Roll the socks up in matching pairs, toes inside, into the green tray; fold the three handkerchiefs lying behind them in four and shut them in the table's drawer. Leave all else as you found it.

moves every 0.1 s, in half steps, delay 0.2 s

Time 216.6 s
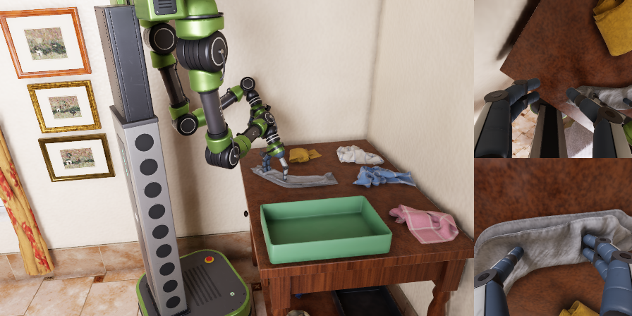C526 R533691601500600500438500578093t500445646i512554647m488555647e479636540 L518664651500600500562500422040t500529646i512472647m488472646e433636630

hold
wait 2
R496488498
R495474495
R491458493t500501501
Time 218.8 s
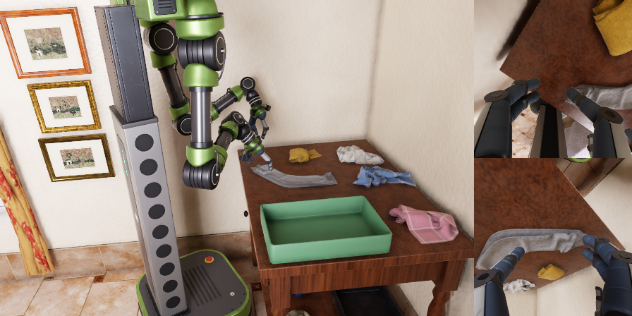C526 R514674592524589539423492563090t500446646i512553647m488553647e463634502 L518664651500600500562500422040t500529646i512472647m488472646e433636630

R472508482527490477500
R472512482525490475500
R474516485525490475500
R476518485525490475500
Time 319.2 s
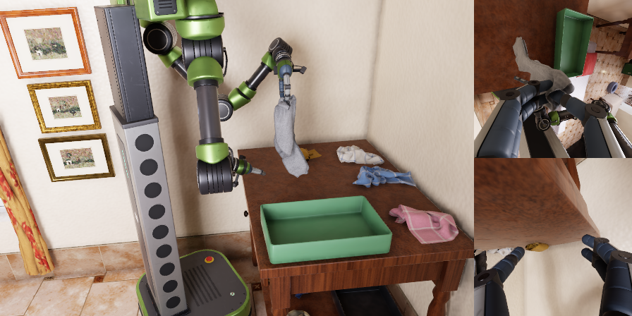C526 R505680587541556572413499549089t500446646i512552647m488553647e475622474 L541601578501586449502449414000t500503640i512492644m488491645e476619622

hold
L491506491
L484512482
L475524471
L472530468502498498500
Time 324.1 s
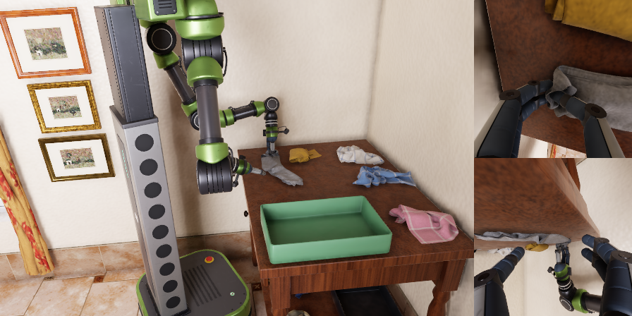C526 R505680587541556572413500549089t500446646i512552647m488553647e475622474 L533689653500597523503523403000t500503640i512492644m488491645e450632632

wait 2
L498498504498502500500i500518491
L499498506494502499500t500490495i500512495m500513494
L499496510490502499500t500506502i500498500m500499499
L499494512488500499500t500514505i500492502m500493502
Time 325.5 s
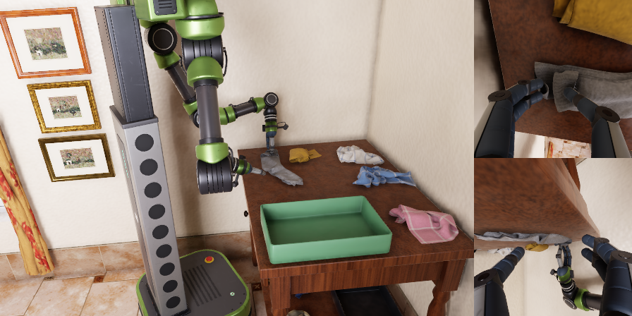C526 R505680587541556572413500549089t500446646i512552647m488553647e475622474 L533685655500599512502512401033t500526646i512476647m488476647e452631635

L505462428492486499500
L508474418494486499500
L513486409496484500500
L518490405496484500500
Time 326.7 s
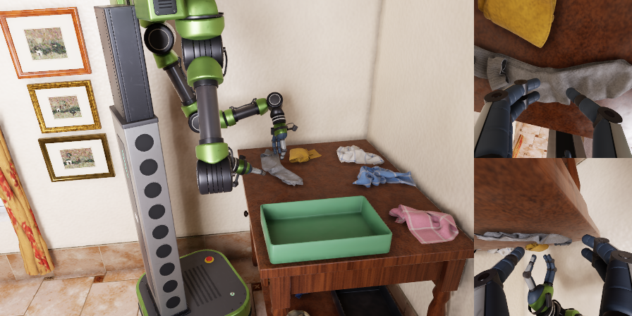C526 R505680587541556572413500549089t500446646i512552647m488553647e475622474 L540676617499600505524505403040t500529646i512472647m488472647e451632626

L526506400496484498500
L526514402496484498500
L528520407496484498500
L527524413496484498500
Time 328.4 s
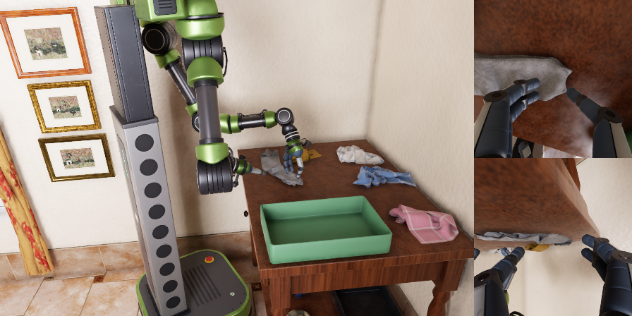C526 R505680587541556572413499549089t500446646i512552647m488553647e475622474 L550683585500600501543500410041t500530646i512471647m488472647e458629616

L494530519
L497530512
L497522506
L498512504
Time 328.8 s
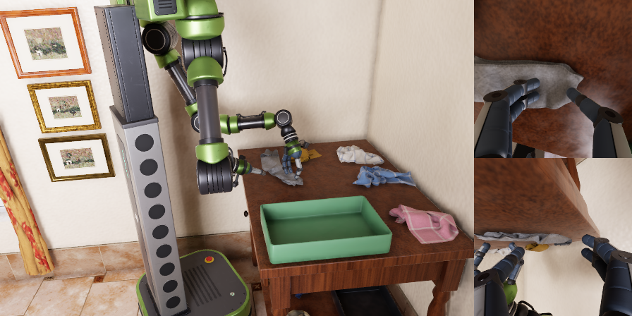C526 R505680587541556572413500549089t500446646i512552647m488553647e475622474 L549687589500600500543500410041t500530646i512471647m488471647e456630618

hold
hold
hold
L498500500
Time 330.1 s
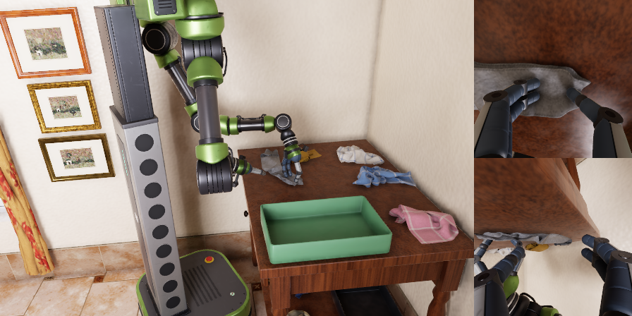C526 R505680587541556572413500549089t500446646i512552647m488553647e475622474 L549691590500600500543500410041t500530646i512472647m488472647e456630618

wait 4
Lt500498500i500502500m500502500
Lt500494498i500504499m500504499
Lt500487496i500510498m500510498
Lt500481494i500515496m500515496
L496504500
Lt500487496i500512497m500512497
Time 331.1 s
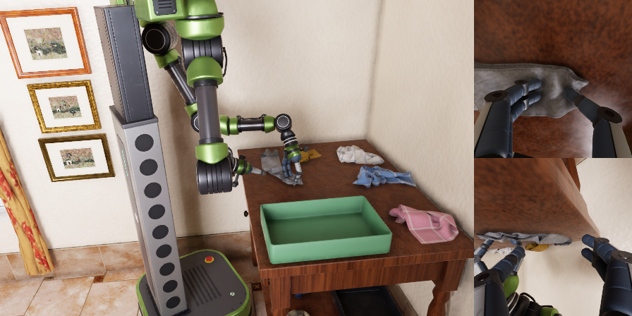C526 R505680587541556572413500549089t500446646i512552647m488553647e475622474 L549691590500600500543500410032t500524644i512475646m488475646e456630618

L496502500t500495500i500506500m500506500
L498502500t500501502i500501501m500501501
Lt500503503i500499502m500499502
L498504500t500504503i500498502
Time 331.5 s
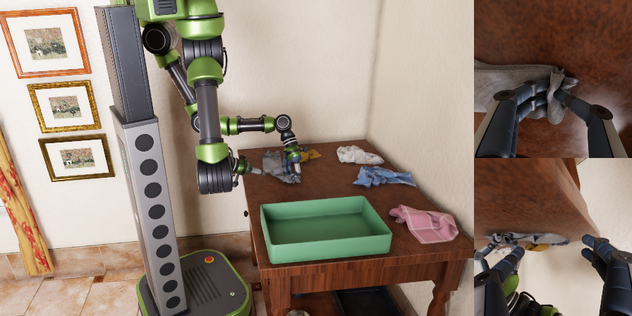C526 R505680587541556572413499549089t500446646i512552647m488553647e475622474 L549692590500600500543500410004t500509640i512488643m488488643e456630618

Lt500504503i500498502m500498502
L498506502
hold
L498506502t500504501i500497501m500497501
L498504502t500506502i500495502m500495502
Lt500509502i500493502m500493502
Li500492502m500493502
Lt500508501i500492501m500492501
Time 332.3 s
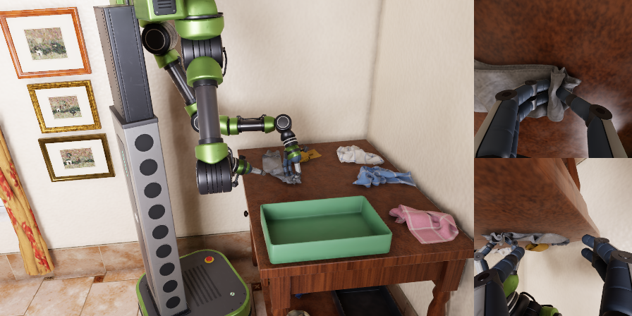C526 R505680587541556572413500549089t500446646i512552647m488553647e475622474 L550692590500600500543500410010t500514644i512487645m488486645e456630618

Lt500507501i500493501m500493501
Lt500506501i500493501m500493501
Lt500503501i500497501m500497501
L496504502t500495499i500503500m500503500
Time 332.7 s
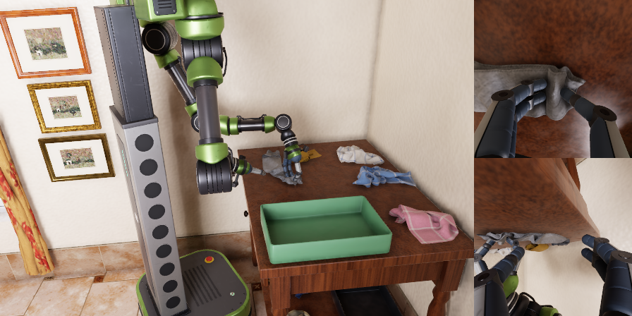C526 R505680587541556572413500549089t500446646i512552647m488553647e475622474 L550691590500600500543500410022t500521645i512481646m488481646e457630618

Lt500483494i500513496m500513496
Lt500473487i500522492m500521492
L496504502t500474486i500522491m500522491
Lt500483491i500516494m500516494
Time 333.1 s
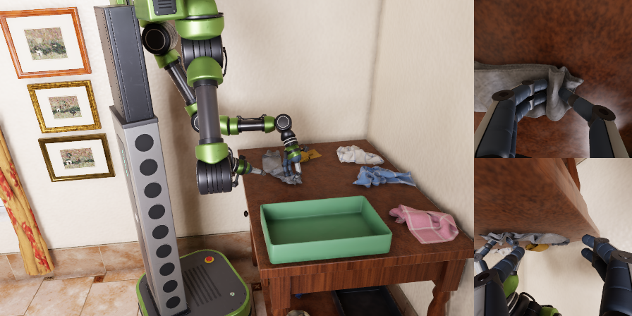C526 R505680587541556572413500549089t500446646i512552647m488553647e475622474 L550692590500600500543500410009t500512642i512486644m488486644e457630618

L496502500t500487495i500512496m500512496
L498504500t500492498i500507498m500507498
Lt500494499i500506499m500506499
Lt500495499i500505499m500505499
Lt500496499i500504499m500505499
Lt500489495i500510496m500510496
Lt500488495i500511496m500511496
Lt500480489i500518492m500518492
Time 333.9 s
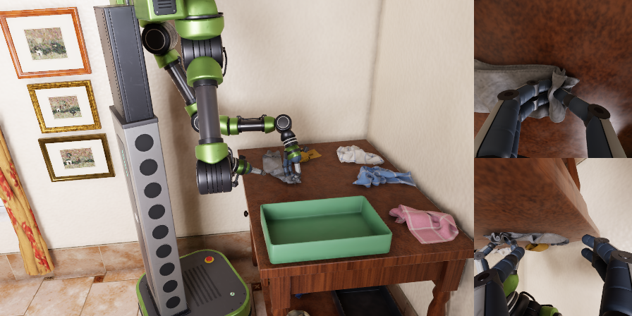C526 R505680587541556572413500549089t500446646i512552647m488553647e475622474 L550692590500600500543500410001t500508642i512490644m488490644e457630618

L496504502t500479487i500519491m500519491
Lt500478487i500520491m500520491
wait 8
L498490502498500500500
L496478503496500498500
L493464505494500497500
L493452507493502495500
L491446511491502495500
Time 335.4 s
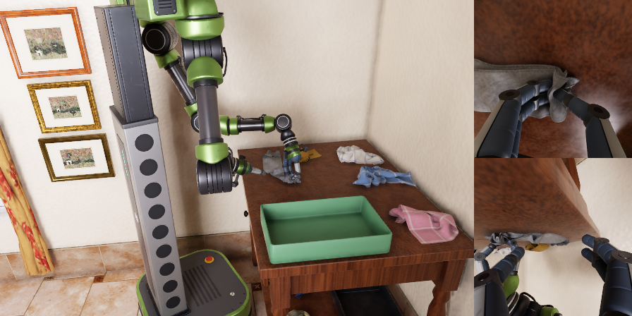C526 R506680587541556572413499549089t500446646i512552647m488553647e475622474 L549691590500600499543499410000t500508641i512491645m488490644e456630618

L490444513489500495500
L492448513489500495500
L492454513490500497500
L495468511
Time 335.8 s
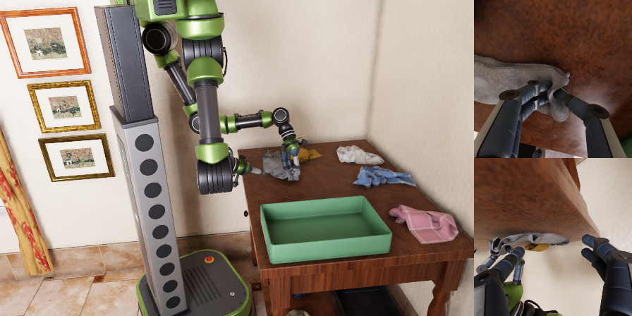C526 R505680587541556572413499549089t500446646i512552647m488553647e475622474 L548683591503600495543494410000t500508642i512491645m488491644e453631620

hold
hold
hold
hold
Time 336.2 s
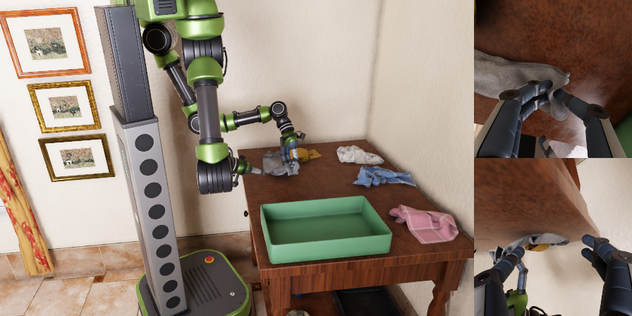C526 R505680587541556572413500549089t500446646i512552647m488553647e475622474 L548678593504599491543490410000t500508642i512491645m488491644e452632621

L494490503498500498500
L491480507496500498500
L488468513494500497500
L486458516492500497500
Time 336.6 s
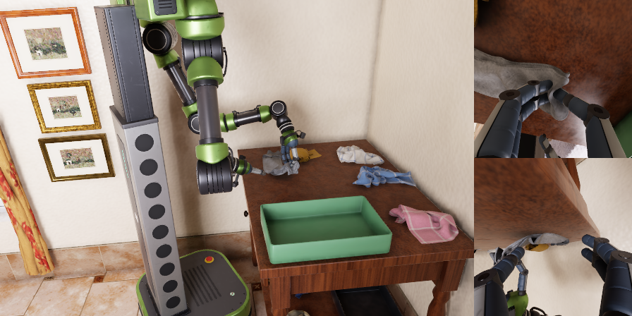C526 R506680587541556572413499549089t500446646i512552647m488553647e475622474 L548677593505599490543489410000t500508642i512491645m488491644e452632621

L483450520492498497500
L481442520491498495500
L481432520491498495500
L481426520489498495500
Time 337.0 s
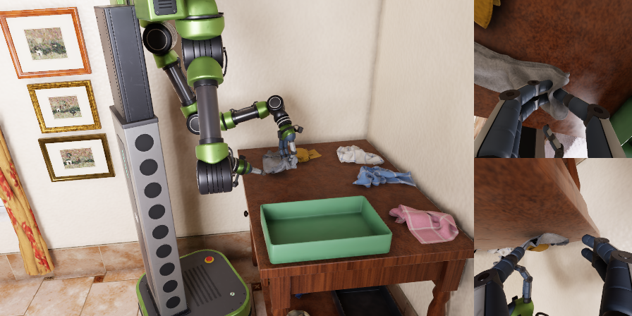C526 R505680587541556572413499549089t500446646i512552647m488553647e475622474 L546671595506599487543485411000t500508642i512491645m488491644e450632622

L484418516489498495500
L486416514487498494500
L491412509487498492500
L493412505487498492500
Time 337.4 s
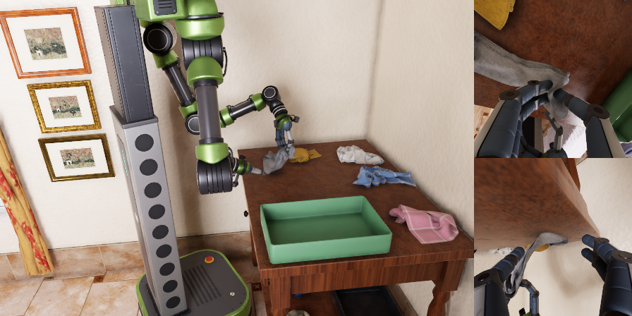C526 R505680587541556572413500549089t500446646i512552647m488553647e475622474 L544659598509598481543479412000t500508642i512491644m488491644e448633623

L496410498489496493500
L499408494489496495500
L500406486489496495500
L502406482487496494500
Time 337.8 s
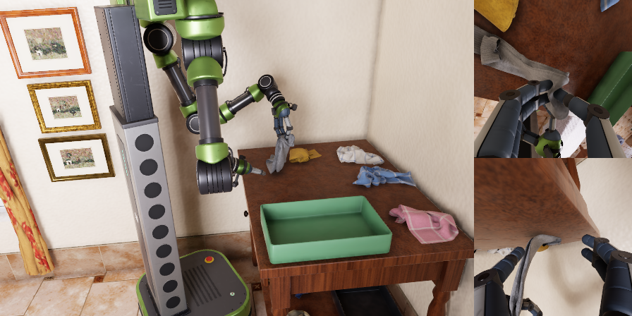C526 R505680587541556572413500549089t500446646i512552647m488553647e475622474 L543646599514596475544471415000t500508642i512491644m488491644e449633625

L503408478487496494500
L505408474487494492500
L505412472489494493500
L506416468489494493500
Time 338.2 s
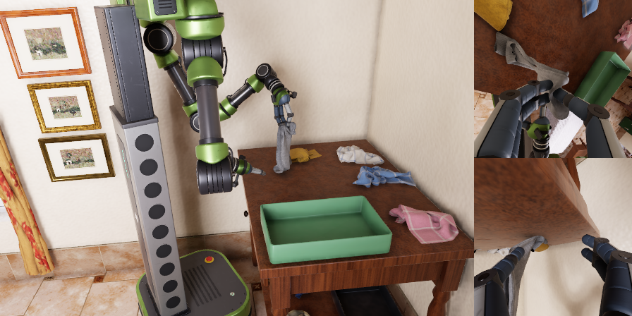C526 R505680587541556572413500549089t500446646i512552647m488553647e475622474 L544631596517593469545465418000t500508642i512491644m488491644e453632625

L508422467489494495500
L510428465491496495500
L513432459493496495500
L516436454493496495500
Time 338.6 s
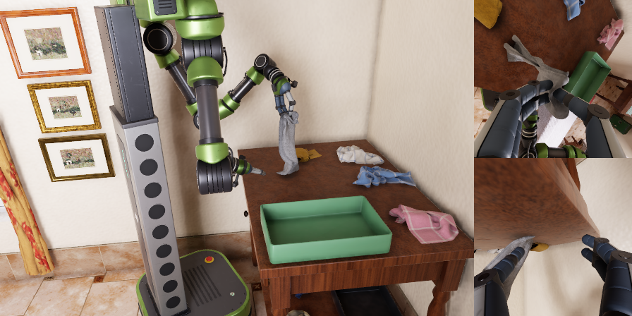C526 R505680587541556572413500549089t500446646i512552647m488553647e475622474 L545619591521591464546458422000t500508642i512492644m488491644e457630624

L520438448
L525440443494494497500
L528442439494494497500
L530446435495494495500
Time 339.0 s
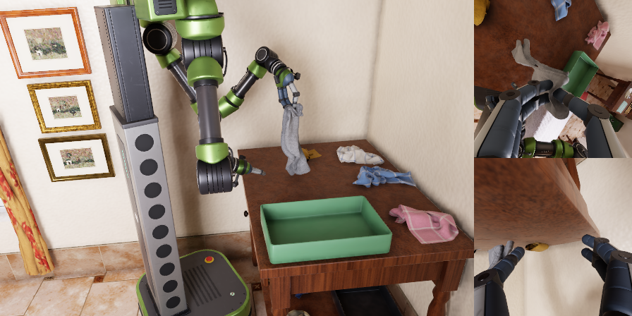C526 R505680587541556572413500549089t500446646i512552647m488553647e475622474 L548609583524589462547455424000t500508642i512492644m488491644e463627622

L530452437495496495500
L528458439495496495500
L525464445
L522472450496496498500
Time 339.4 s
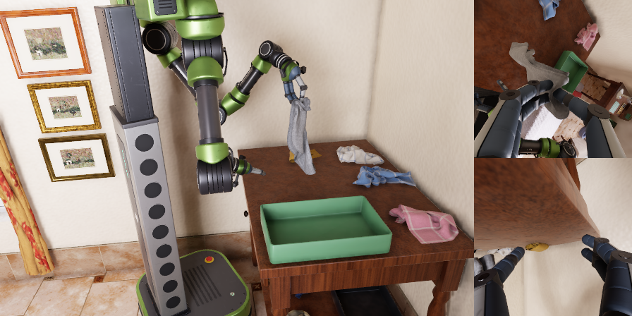C526 R506680587541556572413499549089t500446646i512552647m488553647e475622474 L554601574526588460548452427000t500508642i512492644m488491644e470623617

L519476458496498498500
L516482466
L509486477
hold
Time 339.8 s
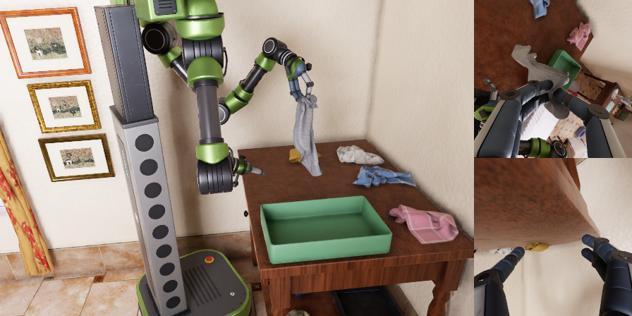C526 R506680587541556572413499549089t500446646i512552647m488553647e475622474 L558597566528587459549450428000t500508642i512492644m488491644e474620613

L498496496
hold
hold
hold
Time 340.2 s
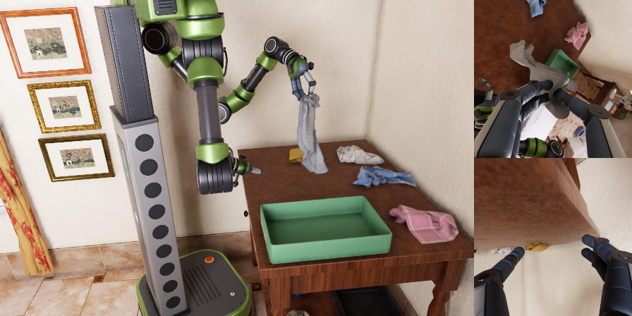C526 R505680587541556572413499549089t500446646i512552647m488553647e475622474 L559596563528587459549450429000t500508642i512492644m488491644e476618612

hold
hold
hold
hold
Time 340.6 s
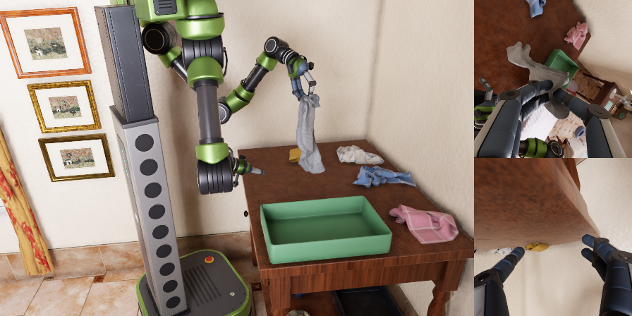C526 R505680587541556572413499549089t500446646i512552647m488553647e475622474 L559596563528586459549450429000t500508642i512492644m488491644e476618612

hold
hold
hold
hold
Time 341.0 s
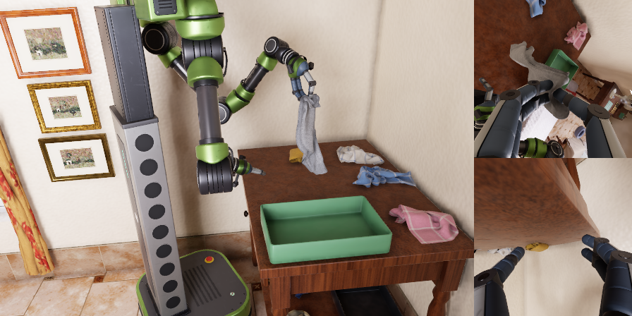C526 R505680587541556572413499549089t500446646i512552647m488553647e475622474 L559596563528586459549450429000t500508642i512492644m488491644e476618612

hold
hold
hold
hold
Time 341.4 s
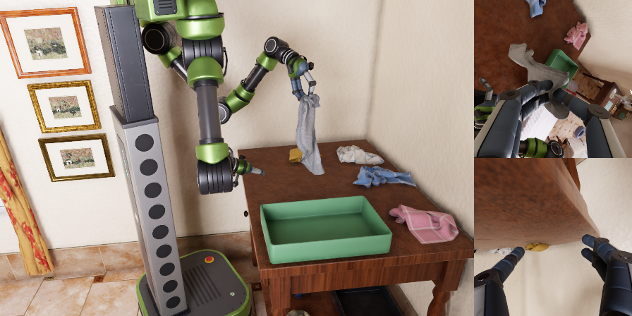C526 R505680587541556572413499549089t500446646i512552647m488553647e475622474 L559596563528586459549450429000t500508642i512492644m488491644e476618612

hold
hold
hold
hold
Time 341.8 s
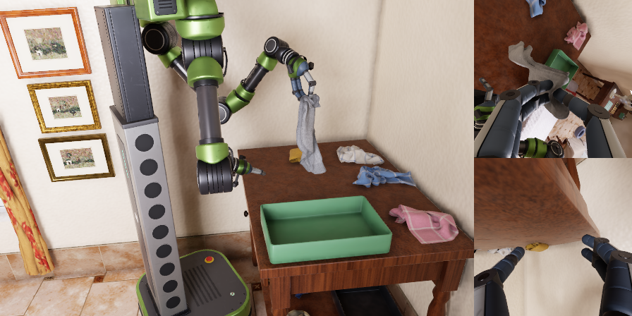C526 R505680587541556572413499549089t500446646i512552647m488553647e475622474 L559596563528586459549450429000t500508642i512492644m488491644e476618612

hold
hold
hold
hold
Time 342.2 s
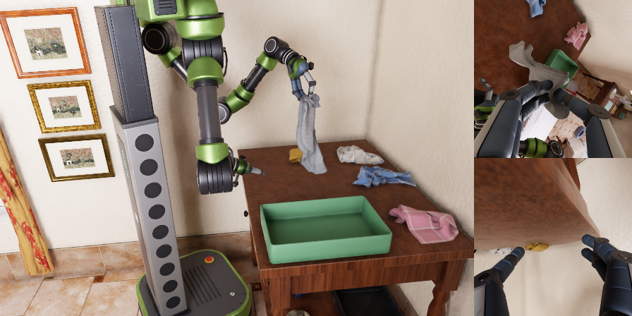C526 R505680587541556572413499549089t500446646i512552647m488553647e475622474 L559596563528586459549450429000t500508642i512492644m488491644e476618612

hold
hold
hold
hold
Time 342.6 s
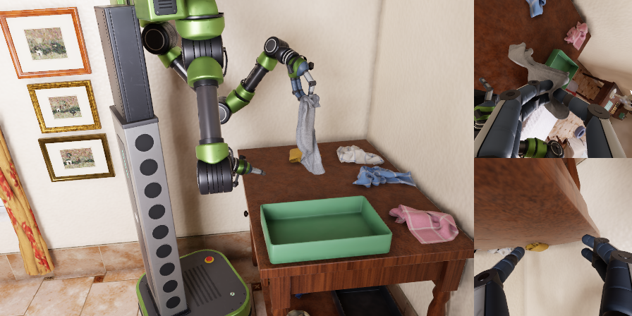C526 R505680587541556572413499549089t500446646i512552647m488553647e475622474 L559596563528586459549450429000t500508642i512492644m488491644e476618612

hold
hold
hold
hold
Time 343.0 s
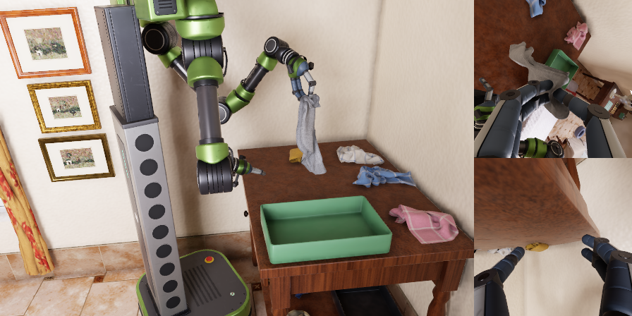C526 R505680587541556572413499549089t500446646i512552647m488553647e475622474 L559596563528586459549450429000t500508642i512492644m488491644e476618612

hold
hold
hold
hold
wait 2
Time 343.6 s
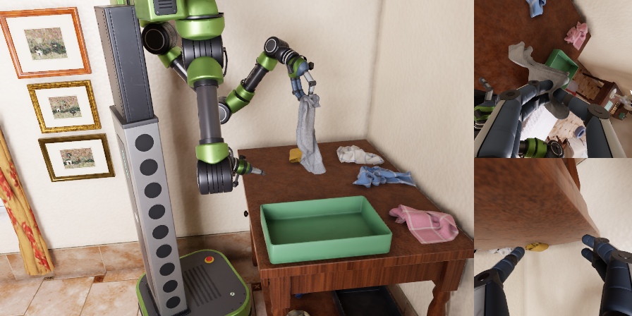C526 R505680587541556572413499549089t500446646i512552647m488553647e475622474 L559596563528586459549450429000t500508642i512492644m488491644e476618612

hold
hold
hold
hold
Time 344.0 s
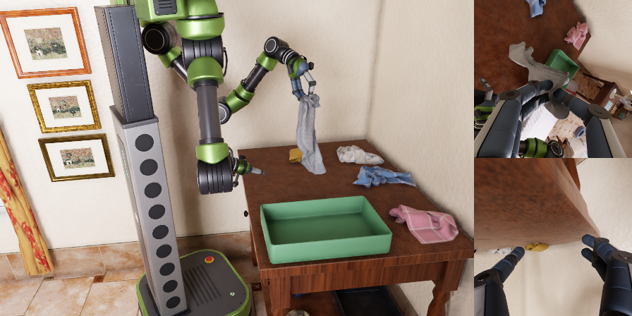C526 R505680587541556572413499549089t500446646i512552647m488553647e475622474 L559596563528586459549450429000t500508642i512492644m488491644e476618612

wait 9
L496510500500498500500
L496522498
L495538495500496500500
L495548493500496500500
L495556495500494500500
L496562502500494500500
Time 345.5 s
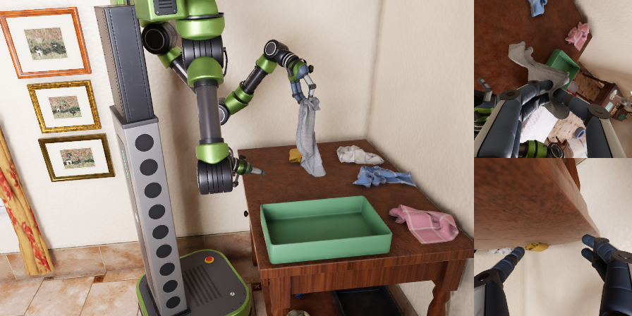C526 R506680587541556572413499549089t500446646i512552647m488553647e475622474 L559599563529587459550450429000t500508642i512492644m488491644e474619612

L496564518500494498500
L494564534500494498500
L492560551500494498500
L491556561500494500500
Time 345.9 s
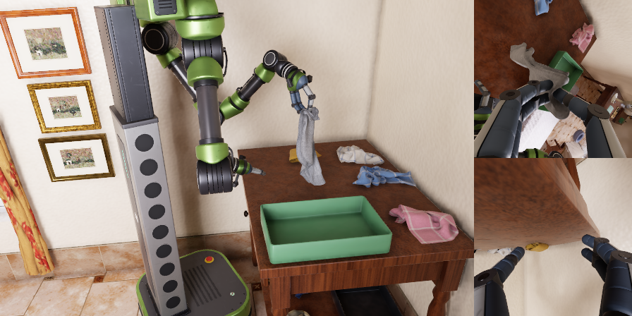C526 R505680587541556572413499549089t500446646i512552647m488553647e475622474 L558609563530587460552450431000t500508642i512492644m488491644e468623612

L488552565
L488548567
L486544569
L484544569
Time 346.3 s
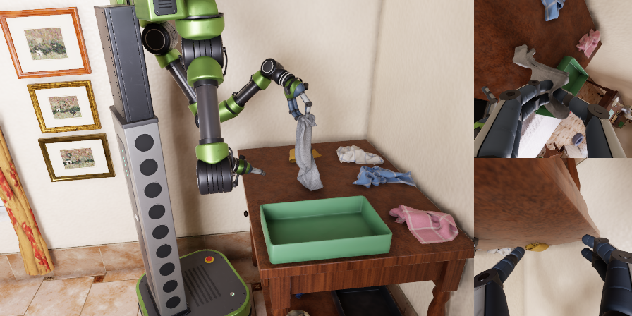C526 R505680587541556572413499549089t500446646i512552647m488553647e475622474 L557618572531587461554450432000t500508642i512492644m488491644e461628617

L482542568
L482544568
L480544566
L478548562
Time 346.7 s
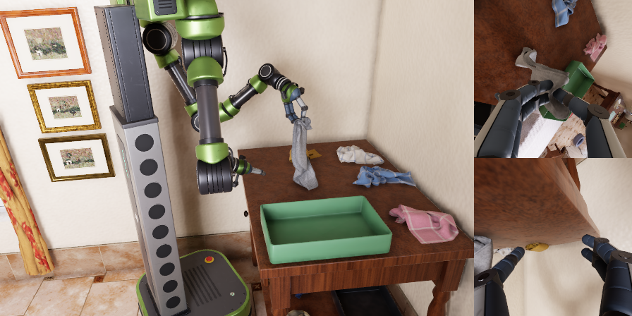C526 R505680587541556572413499549089t500446646i512552647m488553647e475622474 L555625583531587461554450432000t500508642i512492644m488491644e456630621

L475550559502500502500
L471552557
L467554552504500502500
L465554552
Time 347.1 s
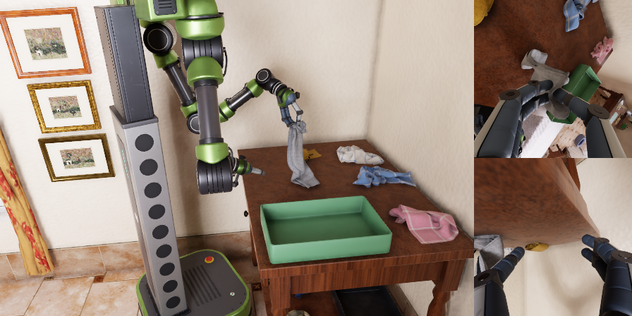C526 R505680587541556572413500549089t500446646i512552647m488553647e475622474 L552632593531587461554450432000t500508642i512492644m488491644e450633624

L464556550504500502500
L464556548
L464558548504500502500
L462556546504500502500
